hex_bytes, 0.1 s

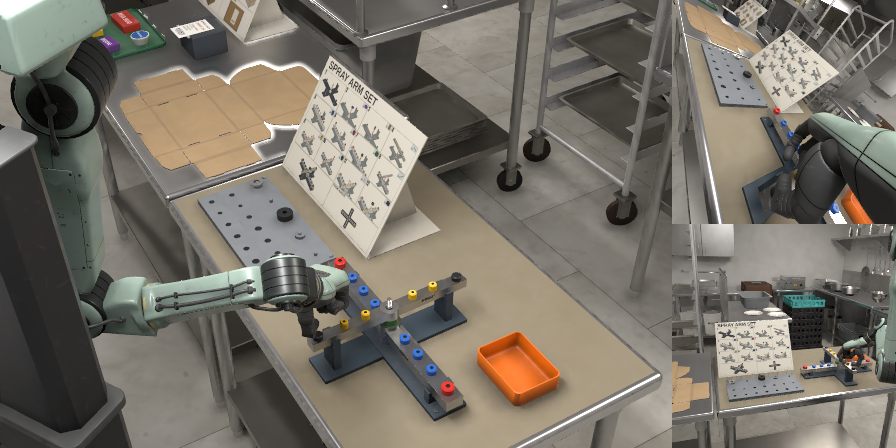R -78 1153 1171, 3 100 6, 41 -7 91, 11, tips 20 35 127, 26 77 130, 8 53 79, -14 50 71. Base. Camera 1265, -3 62 78, 100 4 0

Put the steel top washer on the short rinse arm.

8798F880980F819802D538087D58067F582D802800810819801800822800800800
